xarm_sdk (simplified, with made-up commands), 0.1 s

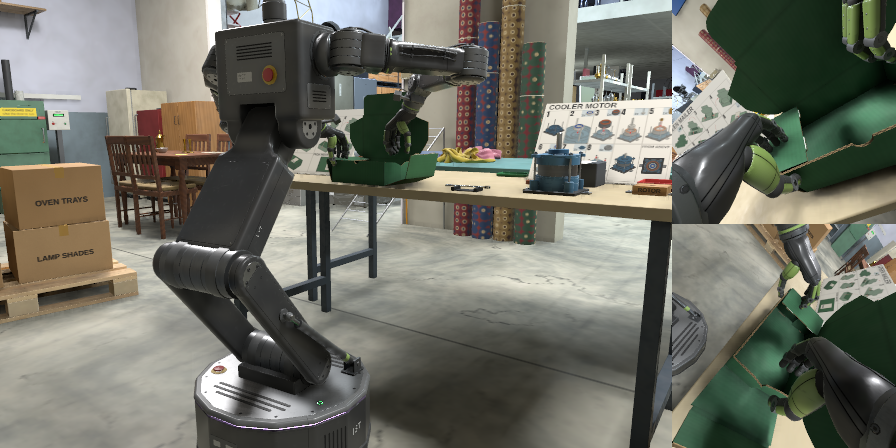R 454 -157 893, 5 -13 -99, 20 97 -12, 46, tips 15 16 124, 21 77 125, 4 77 125, -12 78 121, -27 79 109. L 449 72 863, 30 -1 -95, -95 8 -30, 53, tips 15 -13 124, 21 -80 125, 3 -82 123, -13 -77 121, -27 -78 110. Base. Camera -1125 -916 968, 83 53 -18, 54 -84 -1
right.set_servo_cartesian([454.4, -157.0, 892.7, -173.2, 4.0, 169.1])
right.set_gripper_position(407)
right.move_thumb(15.4, 16.1, 124.0)
right.move_index(21.3, 76.9, 125.3)
right.move_middle(3.9, 77.3, 125.1)
right.move_ring(-12.2, 77.6, 121.4)
right.move_little(-26.9, 79.2, 108.8)
left.set_servo_cartesian([448.6, 72.3, 863.0, -162.7, 0.8, -94.7])
left.set_gripper_position(470)
left.move_thumb(15.4, -12.6, 124.1)
left.move_index(21.0, -79.7, 125.1)
left.move_middle(3.4, -81.5, 123.5)
left.move_ring(-13.3, -76.8, 120.8)
left.move_little(-27.5, -77.9, 109.6)
base.move(0.0, 0.0, 0.0)

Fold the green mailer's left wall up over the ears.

right.set_servo_cartesian([453.2, -156.5, 897.4, -173.2, 3.7, 169.1])
right.set_gripper_position(406)
right.move_thumb(15.4, 16.2, 124.0)
right.move_index(21.7, 77.3, 125.1)
right.move_middle(3.2, 77.1, 125.5)
right.move_ring(-12.2, 77.7, 121.3)
right.move_little(-27.0, 79.3, 108.7)
left.set_servo_cartesian([446.7, 73.2, 844.6, -165.7, 0.0, -95.2])
left.set_gripper_position(444)
left.move_thumb(15.4, -15.1, 124.1)
left.move_index(21.0, -79.3, 125.1)
left.move_middle(4.3, -80.5, 125.5)
left.move_ring(-12.6, -75.1, 121.8)
left.move_little(-27.6, -78.2, 109.5)
base.move(-0.1, 0.1, 0.0)
